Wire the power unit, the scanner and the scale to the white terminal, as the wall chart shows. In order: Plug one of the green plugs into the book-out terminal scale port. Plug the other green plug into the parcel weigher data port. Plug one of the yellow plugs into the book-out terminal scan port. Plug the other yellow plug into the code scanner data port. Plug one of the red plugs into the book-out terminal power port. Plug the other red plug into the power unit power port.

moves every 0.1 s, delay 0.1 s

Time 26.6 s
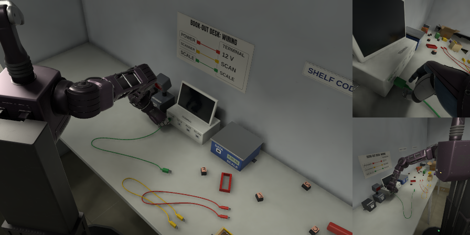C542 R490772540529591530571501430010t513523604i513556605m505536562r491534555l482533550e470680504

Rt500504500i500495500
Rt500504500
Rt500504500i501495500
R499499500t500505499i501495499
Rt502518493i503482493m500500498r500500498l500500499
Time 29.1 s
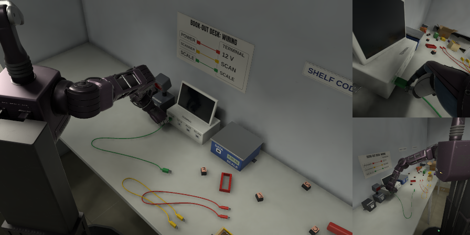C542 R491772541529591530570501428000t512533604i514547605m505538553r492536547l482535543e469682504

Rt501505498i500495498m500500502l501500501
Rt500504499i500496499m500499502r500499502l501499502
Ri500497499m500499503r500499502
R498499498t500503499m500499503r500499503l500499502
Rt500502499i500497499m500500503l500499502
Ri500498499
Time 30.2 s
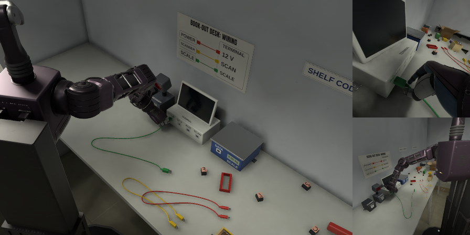C542 R490772541529591530571501430008t512525604i513554605m505537560r492533554l482532548e470681504

R499495499r500500501l500500501
R498491497m500500501
R496487494500501500500l500500501
R496483488503505502500
R497482480506510504500
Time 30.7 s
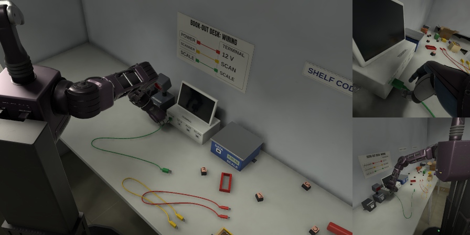C542 R489767538529591531569502428013t513521604i513557605m505537562r492533555l482532550e473676503

R497483468510516505500
R496486458512520506500
R495491453513524506500
R495496450512526505500
R495499448510528503500
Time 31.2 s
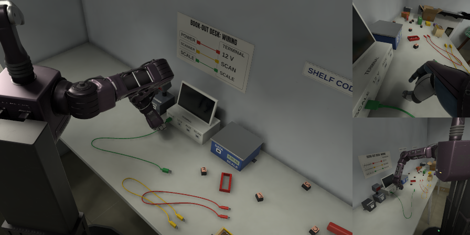C542 R488761521532587538543522413013t513521604i513557605m505537562r492533555l482532550e486668495

R494500448508529502500
R494501448504530501500
R494502446501531501500e515503477
R494505448497529502500
R495508450494527503500
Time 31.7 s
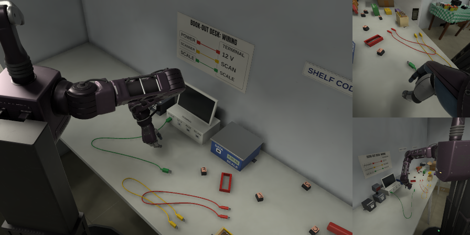C542 R485762491548585523489531406014t513521604i513557605m505537562r492533555l482532550e498669479

R496511458494522503500
R497513467495517503500
R497512479496511503500
R498509486497507502500
R498506492498504501500e501507493
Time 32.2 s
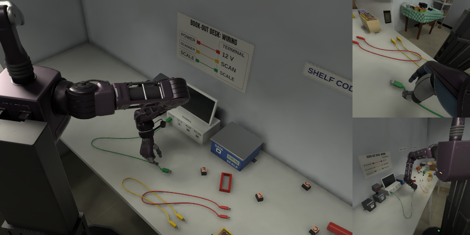C542 R484768476547588503463523410014t513521604i513557605m505537562r492533555l482532550e500673472

R499504495499503501500e502506492
hold
R499501499
R499500500
hold
hold
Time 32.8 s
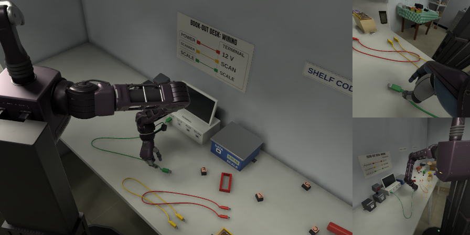C542 R484769474546589500460521411014t513521604i513557605m505537562r492533555l482532550e501675470

R503504497503498498500t500505500i500495500
R508509493507496497500e504504487
R511514490510495496500t500505500e505508480
R510516490511494496500t501510497i502490497m500500499e504511479
R506515493509495496500t499500500i500499500m499500500e502510485
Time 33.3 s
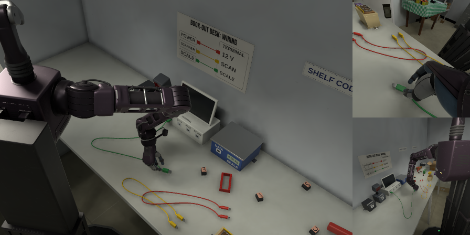C542 R488774472550586511466531411006t513526604i513553605m505537562r492533555l482532550e502677466

R502512496506497498500t500499500e500509491
R500508499503499499500m500500501
R500505500502499499500
R501504503502499499500
R502503505502500499500t498504500
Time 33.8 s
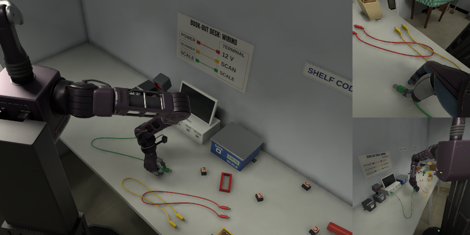C542 R489778471552583521471540413009t514523605i513552605m505537563r492533555l482532550e502680462

R502502506t497505500
R502501507498500501500t497505500
R502501507494500502500t497506499
R502502507491500503500t497507499
R501502507488500504500
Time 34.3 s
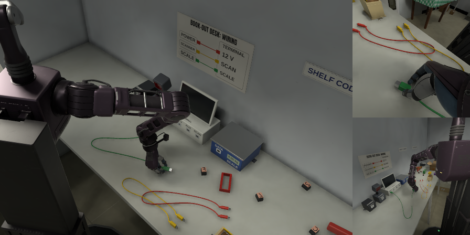C542 R490778474551584519471538412008t513524605i513552605m505537563r492533555l482532550e502680463

R501501507486500504500t499506499
R501501508483500505500
R501501508482500506500t500505498e487507523
R500501506484501506500e487507521
R499500504487500504500
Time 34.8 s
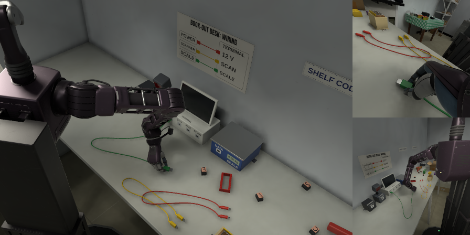C542 R491779476543590495469510406005t512528605i513554606m505537563r492533555l482532550e497683472

R499500501493500502500t500503499i500497499
hold
Rt501502499i501496499
R499499500500500500500
Ri501496499
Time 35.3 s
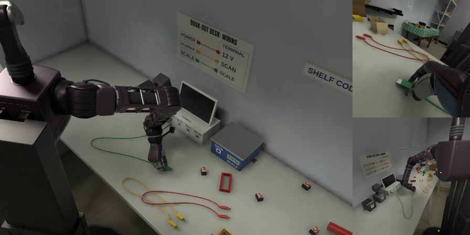C542 R491779477541590487468501405005t512527604i513554606m505537563r492533555l482532550e494685476

Ri500496499
Ri500495499
Rt500502500
Rt501507498i501492497m500500498r500501499l500501499
Rt501512496i502487495m500500497r500500497l501500498
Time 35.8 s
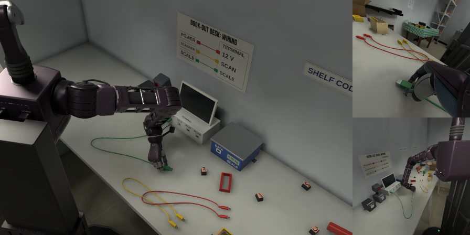C542 R491779477541590487468501405006t512526604i513553605m505537563r492533555l482532550e494685476

Rt502516495i503485495
Rm500500497r500500498l501500498
R499498499t502516495m500500497r500500498l501500498
R499495499r500500498
R499491499t502515495i501485494m500500497r500500498l500500498
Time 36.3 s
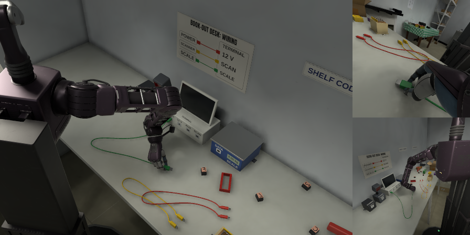C542 R491779477541590487468501405004t512528604i514552605m505537558r492534552l483533547e495685476

R500488500
R503483500501498499500m500500498r500500498l500500498
R507479500503495499500m500500498r499500498l500501498
R513475500508490498500
R519474500512484497500
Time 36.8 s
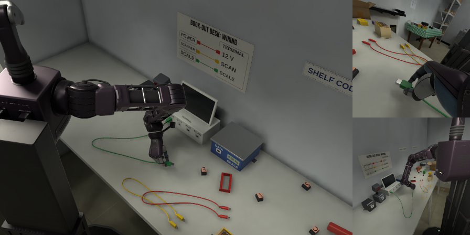C542 R494770477543590495475506403004t513528604i513552605m505537555r492533549l482533544e500677471

R527476500515478497500m500501498r500501499l500501499
R534480501514474498500
R540487503510471499500
R544493505505469500500
R545499506497470498500
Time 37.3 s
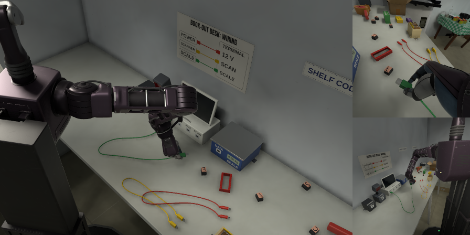C542 R510761479539587530515526405005t513528604i513552605m506538553r492534548l482534543e507668455

R543503507491471495500r500501499l500501500e501503490
R541507508486473492500e498509503
R537511507484475490500
R530514506485479489500
R523515505488484490500
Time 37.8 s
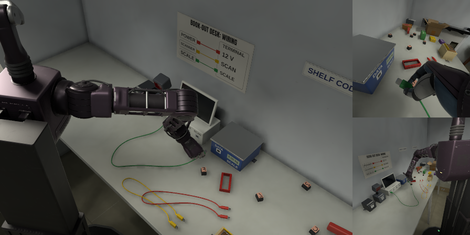C542 R531765482533590529559504420005t513528604i513552605m506538553r492535547l482535543e507669452

R516513504493491493500
R511511502496495496500e496513505
R506508500e497510502
R504505500
hold
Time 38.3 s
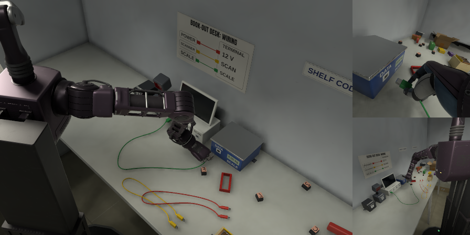C542 R538770483537589525569491428005t513528604i513552605m506538553r492535547l482535543e505676458

hold
hold
hold
hold
R504500503499499503500t501518493i503483493r500501500
R509500507498498505500t501520492i503481492
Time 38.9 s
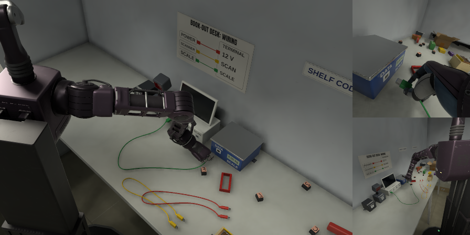C542 R539771483537590525569491428005t513528604i513552605m506538553r492535547l482535543e504676458

R511500508497497506500e501501496
R509500507497497505500t502521492i504480492
R506499504498498504500
R503498504
R501499501t502519493i503482493
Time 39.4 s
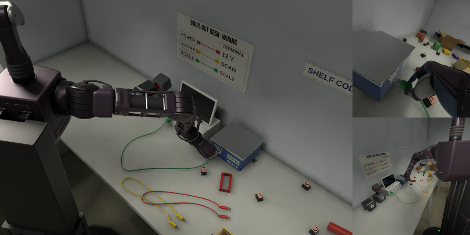C542 R543771487528593522572495431004t512528604i513552605m506538553r492536547l482535543e505676458

R500499500500499500500
Rt502517494i503484494
Rt502516494
hold
Ri503485494
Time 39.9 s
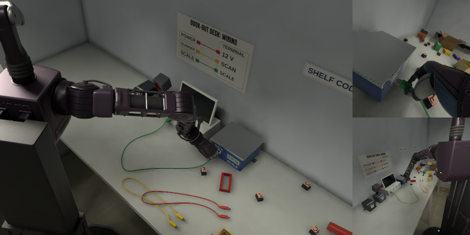C542 R544771487527594523573495432004t512528604i513552605m506538553r492536547l482535543e505676458

hold
hold
Rt502518493i501482493
Rt503520492i501481492
R499499501500501500500i502480492
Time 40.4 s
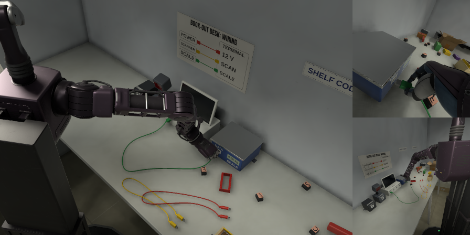C542 R544771487527594523573495432004t511528604i513552605m506538553r492536547l482535543e505676458

R500499501501503500500t504520491
R500499502501504500500
R500500502501504500500
R500499502501503499500t507517493
R500499502
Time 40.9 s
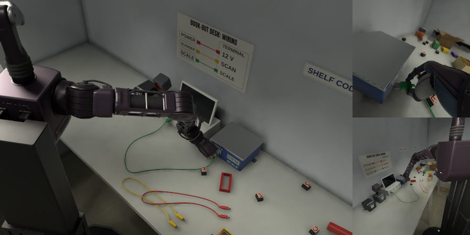C542 R544771488528593522569496428001t509531602i520552606m506538553r492536547l482535543e504677459

R500499502t509516494i496480491
R501499502
R501499502t510516494
R501499502t510518493i492480490
Rt511519492i491479489
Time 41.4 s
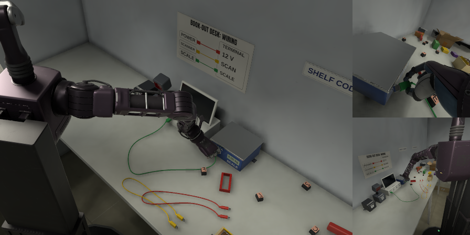C542 R545771489529593523569496427000t510531603i526548605m506538553r492536547l482535543e504677460

R501499502500501500500t513519492
Rt514517493i499483493
Rt513515495i500487495
R502500502500500500500t512513496i500489496
Rt511512496i500490496
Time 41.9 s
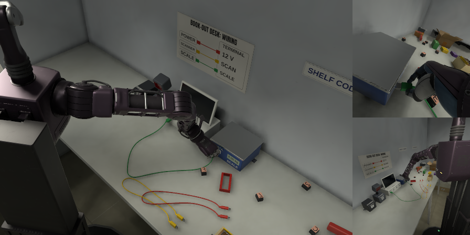C542 R545771489529593522568496427004t508528603i514551605m506538553r492536547l482535543e504677460

Rt511512497i500491497
Rt512513496i501490497
Rt513519493i502485494
R501500501t514522491i503483493
hold
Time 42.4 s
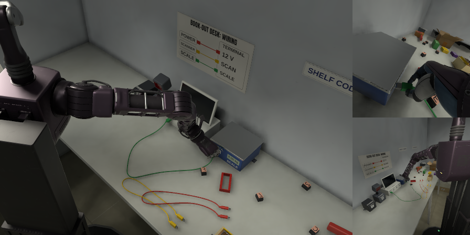C542 R545771489529593522569496427005t508527603i513551605m506538553r492536547l482535543e504677460

R500500500500500499500t514522491i503483493
R499500499t514522491
R497500498
R497499497
R497499497t504521492i503482493
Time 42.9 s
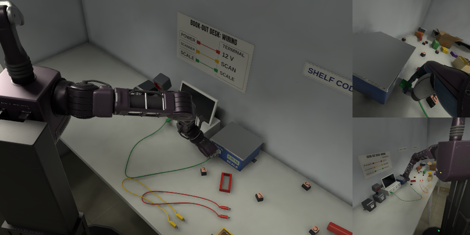C542 R544771488529593522569496428004t517528604i513551605m506538553r492536547l482535543e504677460

hold
Rt498519492
Rt497518493
Rt496516494
hold
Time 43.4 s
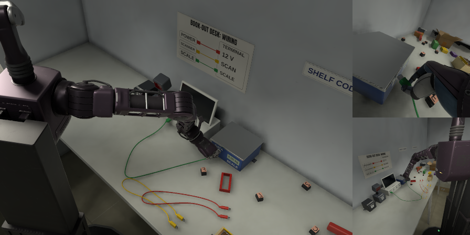C542 R544771488529593522568496427003t521530603i513552605m506538553r492536547l482535543e504677459

Rt495515494i503483493
Ri503484494
Rt496514495
Rt497515494i503483493
hold
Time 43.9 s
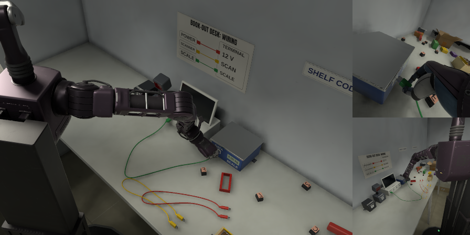C542 R544771488529593522568496427004t516528604i513552605m506538553r492536547l482535543e504677459

hold
R497499498t499517493i503482493
R496499497t499517494i503484494
R497499497
Rt500516494
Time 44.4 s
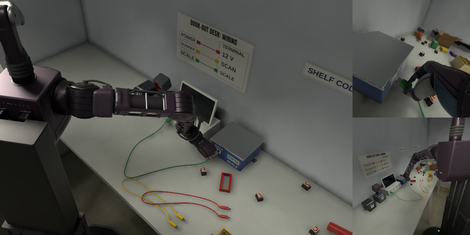C542 R543771487529593522568496427005t514528604i513552605m506538553r492536547l482535543e504677459

hold
Ri502485495
Rt501515495
hold
hold
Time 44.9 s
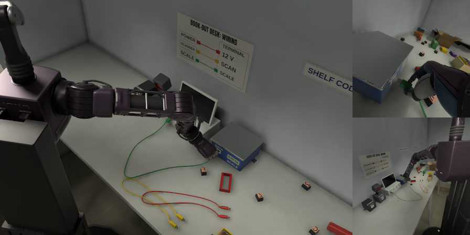C542 R543771487529593522568496427005t513528604i513552605m506538553r492536547l482535543e504677458

R499500501499499501500
R500499502498499502500
R501499503498499503500
R502499503498499503500
R502499502
R501499502
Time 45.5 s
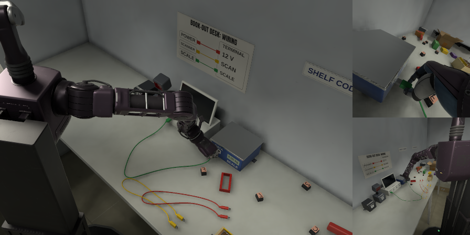C542 R544771488525595520570496428005t513528604i513552605m506538553r492536547l482535543e504677459

R501499502
R501499502
R501499501
R501499502
hold
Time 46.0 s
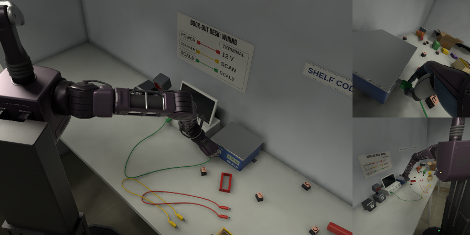C542 R545771488525595520570496429005t512528604i513552605m506538553r492536547l482535543e504677460

R501500503
hold
hold
R499499502500500500500
hold
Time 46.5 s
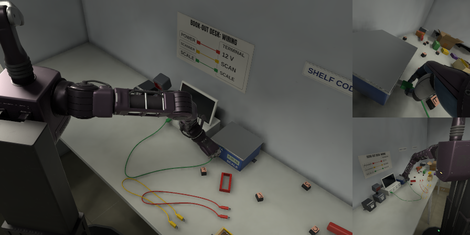C542 R545771488525595520570496428004t510528604i513552605m506538553r492536547l482535543e504677460

hold
hold
R498500501t505514495
R497500500
R496500498
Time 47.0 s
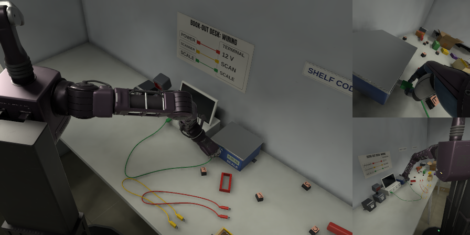C542 R545771488525595519570496428004t512528604i513552605m506538553r492536547l482535543e504677460

R496500497
R496499496
R496499496
R497499497
hold
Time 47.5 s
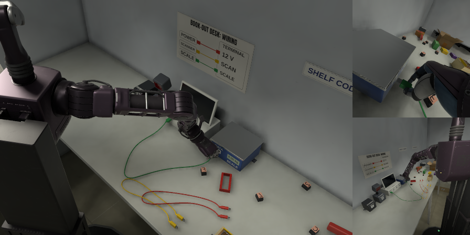C542 R544771487525595520570496429005t513528604i513552605m506538553r492536547l482535543e504676459

hold
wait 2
R499499500500499499500
R499500501500497498500
R499500501501497498500
R500500501501497498500
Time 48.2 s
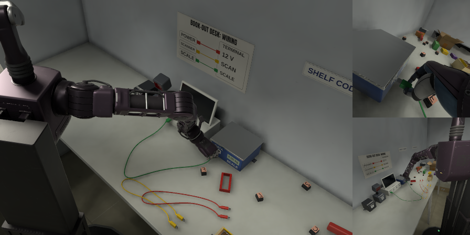C542 R544771487526595520571495430005t514528604i513552605m506538553r492536547l482535543e504677459

R501499501t500514495
R501499502
R501499502
R501499502
hold
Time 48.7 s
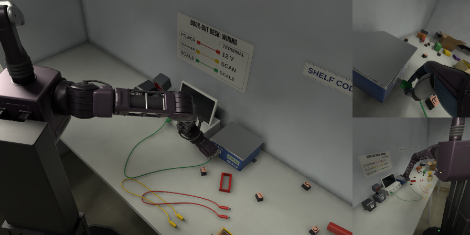C542 R545771488527594521573495432004t512528604i513552605m506538553r492536547l482535543e504677459

R501499501
R501499502
hold
R500500502
R500500502
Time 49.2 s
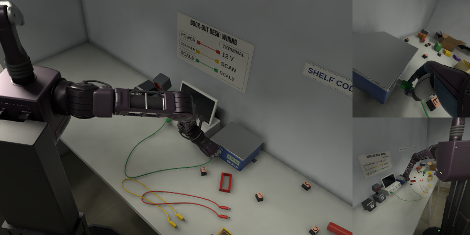C542 R545771488527594521573495432004t511528604i513552605m506538553r492536547l482535543e504677459

Rt504514495
hold
hold
R498500501
R497500499
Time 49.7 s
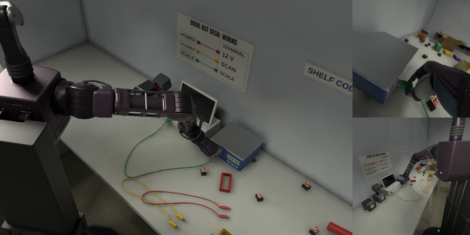C542 R545771488527594521573495432004t511529604i513553605m506538553r492536547l482535543e504677459

R496500498
R496499497
R496499496
R496499495
hold
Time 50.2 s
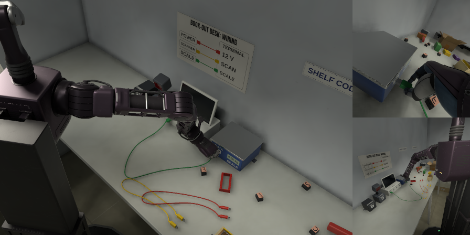C542 R544771488527594521573495432004t513528604i513552605m506538553r492536547l482535543e504677458

R498499499
hold
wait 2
R499499501501501499500
R499498501501502499500
R499498502501503499500
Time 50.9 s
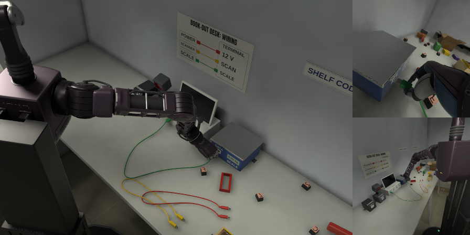C542 R544771487527594522572495431004t513528604i513552605m506538553r492536547l482535543e504677458

R500498502
R500498503
R501499502
R501499502
R501499501
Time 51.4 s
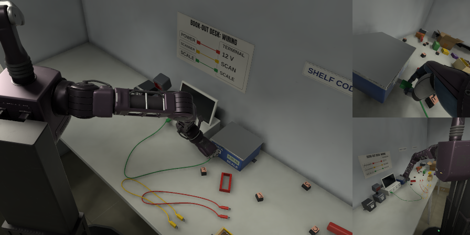C542 R544771488529593522571495429004t513528604i513552605m506538553r492536547l482535543e504677459

R501499502
hold
R501499502500501500500
R501499503
hold
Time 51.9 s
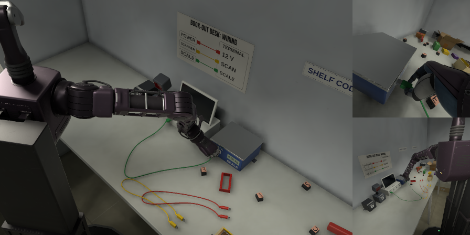C542 R545771489529593521570495429004t511528604i513552605m506538553r492536547l482535543e504677459

hold
hold
R499499503498503500500t505522491i504476489m500500501
R499498503496506501500t506529486i506470484
R499498505496506501500t507529485i506469483
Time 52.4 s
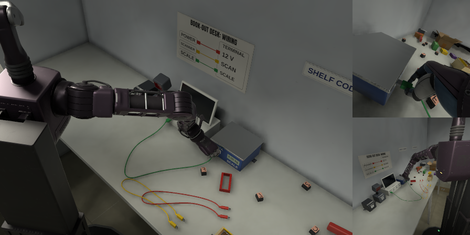C542 R545770489529594518567493426004t511529604i514552605m506538553r492536547l482535543e503678461

R501499505t507530485i506469483
R502500505500502500500m500500499
R503500505501502500500
R503500507
R502500508500502499500
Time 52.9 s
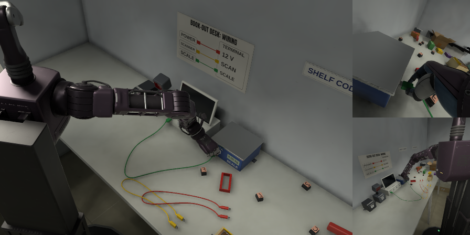C542 R545770489529595515563493423003t508530603i513552605m506538553r492536547l482535543e502679463

R502500508500502499500
R503500509501502500500t513529485i507468483
R504501510501501500500
R503501510501501500500
R502501510t511527486i507467482
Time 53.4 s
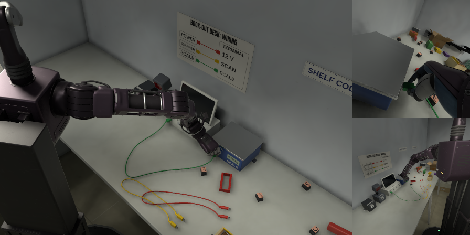C542 R546770490530595513561492421001t505532602i513553606m506538552r492536547l482535543e502680464

hold
hold
R500501507500500500500
hold
Rt518522490
